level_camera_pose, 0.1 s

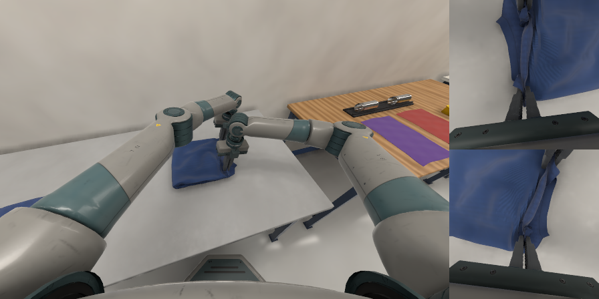R 7 600 417, -17 98 -4, 95 18 26, 5. L -17 615 613, -20 98 -5, -95 -21 -25, 9. Base. Head 0 48. Camera 1434, 0 75 67, 100 0 0
R502650354483598496595518526005 L496654403480598495405479475009 B500500500 E500500

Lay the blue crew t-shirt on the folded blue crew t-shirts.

R504650356484599495595517526038 L496655403480598495405480475006 E500499
